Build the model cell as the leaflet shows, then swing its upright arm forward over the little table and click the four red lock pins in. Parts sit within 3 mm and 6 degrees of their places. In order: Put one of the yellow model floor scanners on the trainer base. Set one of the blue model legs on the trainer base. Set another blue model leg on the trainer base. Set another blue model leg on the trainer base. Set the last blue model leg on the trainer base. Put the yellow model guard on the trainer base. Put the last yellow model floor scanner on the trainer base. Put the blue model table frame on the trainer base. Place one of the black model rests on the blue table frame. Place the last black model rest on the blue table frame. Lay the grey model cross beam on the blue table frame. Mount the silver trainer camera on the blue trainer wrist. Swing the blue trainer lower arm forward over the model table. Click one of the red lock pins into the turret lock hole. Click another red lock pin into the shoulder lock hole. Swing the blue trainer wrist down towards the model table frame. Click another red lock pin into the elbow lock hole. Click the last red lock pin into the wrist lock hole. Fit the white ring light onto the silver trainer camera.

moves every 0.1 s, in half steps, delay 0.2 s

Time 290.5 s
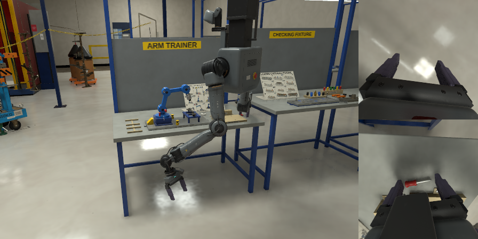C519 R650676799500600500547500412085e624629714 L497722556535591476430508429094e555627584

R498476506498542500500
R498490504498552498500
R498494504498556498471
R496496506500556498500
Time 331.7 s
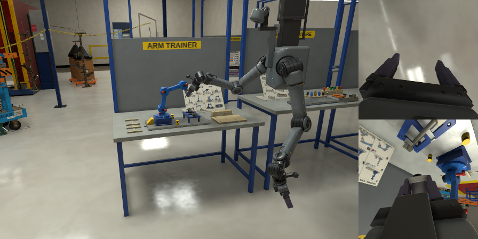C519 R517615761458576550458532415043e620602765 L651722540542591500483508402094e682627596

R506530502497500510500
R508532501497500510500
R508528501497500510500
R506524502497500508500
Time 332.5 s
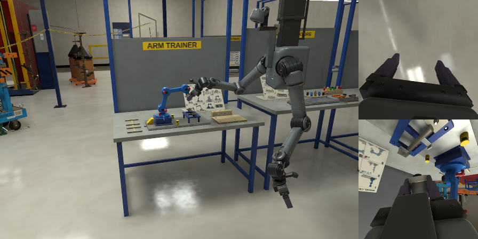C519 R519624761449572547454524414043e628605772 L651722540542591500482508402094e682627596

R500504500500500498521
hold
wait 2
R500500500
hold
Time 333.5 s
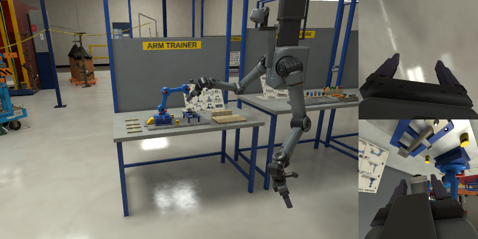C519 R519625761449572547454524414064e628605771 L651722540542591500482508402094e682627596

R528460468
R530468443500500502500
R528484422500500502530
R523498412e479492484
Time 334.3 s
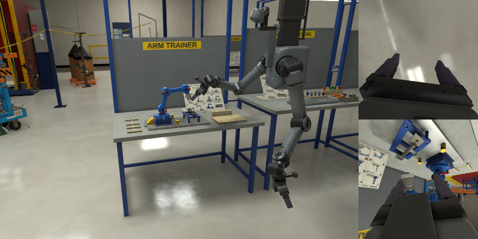C519 R529618736448571547454523414093e623605766 L650722540542591500482508402094e682627596

R508504471
R503500488
hold
hold
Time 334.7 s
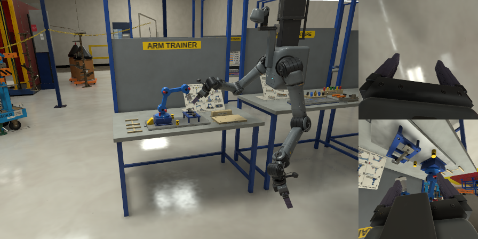C519 R531619727448571547454524414094e621604763 L651722540542591500482508402094e682627596

hold
hold
hold
hold
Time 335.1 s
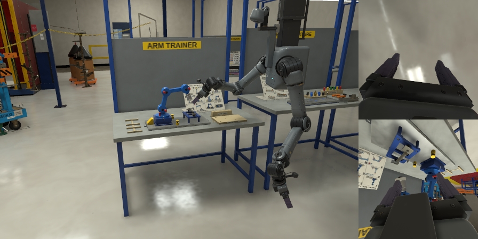C519 R531619727448572547454523414094e621604763 L651722540542591500482508402094e682627596

hold
hold
hold
hold
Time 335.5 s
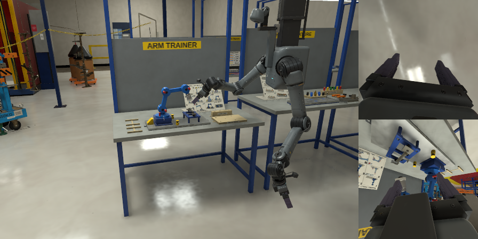C519 R531619727448572547454523414094e621604763 L651722540542591500482508402094e682627596

done
